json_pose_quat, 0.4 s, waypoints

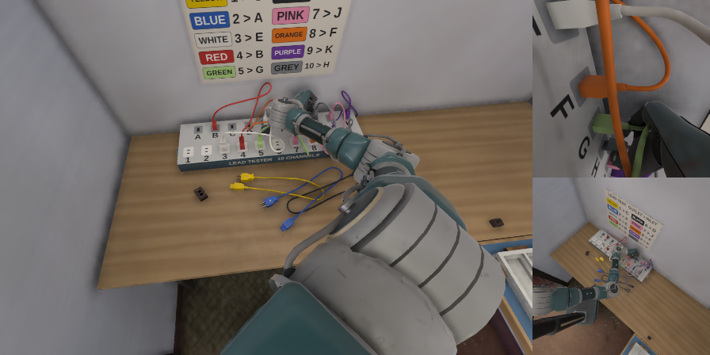R 454 -640 73, -41 -65 -64, 79 -60 11, 6, tips 14 31 124, 15 60 126, 6 45 63, -10 43 55, -22 42 51. Base. Head -45 57. Camera 101 -53 692, 38 -38 -84, -71 -71 0
{"arm": {"position": [0.454, -0.640, 0.073], "rotation": [0.230, 0.822, 0.382, -0.355], "gripper": 0.006, "thumb": [0.014, 0.031, 0.124], "index": [0.015, 0.060, 0.126], "middle": [0.006, 0.045, 0.063], "ring": [-0.010, 0.043, 0.055], "little": [-0.022, 0.042, 0.051]}, "base": [0.000, 0.000, 0.000], "head": [-0.783, 1.001]}

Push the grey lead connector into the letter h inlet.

{"arm": {"position": [0.451, -0.641, 0.067], "rotation": [0.211, 0.837, 0.388, -0.324], "gripper": 0.000, "thumb": [0.019, 0.067, 0.109], "index": [0.023, 0.025, 0.108], "ring": [-0.010, 0.044, 0.055], "little": [-0.021, 0.042, 0.051]}}
